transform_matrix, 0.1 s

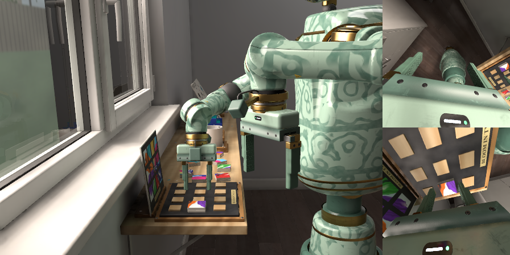R 427 41 75, 1 18 -98, -100 5 0, 56. L 259 437 239, 0 0 -100, 57 -82 0, 110. Base. Camera 329 1181 480, 9 -98 -20, -100 -9 -4
right matrix: -0.050 -0.999 0.009 0.427 -0.983 0.050 0.175 0.041 -0.175 0.000 -0.985 0.075; gripper: 0.056
left matrix: 0.820 0.572 -0.002 0.259 0.572 -0.820 -0.005 0.437 -0.005 0.002 -1.000 0.239; gripper: 0.110
base: 0.000 0.000 0.000

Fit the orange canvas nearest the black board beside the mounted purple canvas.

right matrix: -0.049 -0.999 0.008 0.424 -0.983 0.050 0.176 0.001 -0.176 0.001 -0.984 0.078; gripper: 0.070
left matrix: 0.820 0.572 -0.002 0.259 0.572 -0.820 -0.004 0.437 -0.004 0.002 -1.000 0.240
